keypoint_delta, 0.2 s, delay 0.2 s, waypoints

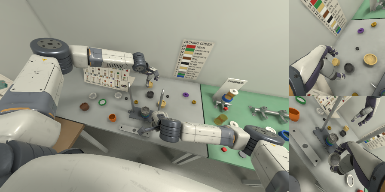R 64 554 240, 1 100 1, -14 -1 99, 47, tips 15 14 125, 24 77 125, 6 77 125, -10 42 56, -22 42 51. L 51 486 514, 0 100 -1, -67 -1 -74, 76, tips 15 -1 124, 24 -92 125, 6 -92 125, -10 -41 66, -21 -39 60. Base. Head 15 51. Camera 650, 0 78 63, 100 0 0

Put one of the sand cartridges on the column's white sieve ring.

R456485526494500512498500484t503536490i498481496m501481495r500499501l500500500 L498534551498500496502500505t500500500i500499500m500500500r500500500l500500499 B500500500
